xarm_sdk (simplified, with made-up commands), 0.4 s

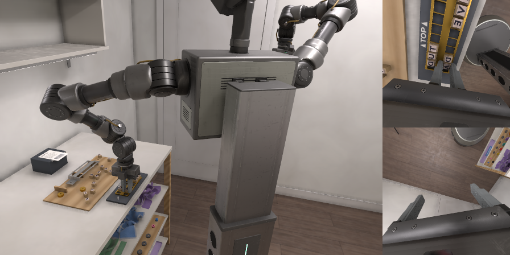R 419 -447 491, 0 0 -100, 0 100 0, 110. L 213 385 32, 0 0 -100, -52 -86 0, 17. Base. Camera -763 423 742, 87 -29 -39, -29 -95 4
right.set_servo_cartesian([419.0, -446.9, 491.1, -180.0, 0.0, -180.0])
right.set_gripper_position(850)
left.set_servo_cartesian([213.2, 385.5, 31.6, -180.0, 0.0, -31.2])
left.set_gripper_position(133)
base.move(0.0, 0.0, 0.0)

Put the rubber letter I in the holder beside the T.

right.set_servo_cartesian([419.0, -447.0, 491.0, -180.0, 0.0, -180.0])
left.set_servo_cartesian([213.4, 385.5, 39.4, -180.0, 0.0, -31.2])
left.set_gripper_position(249)
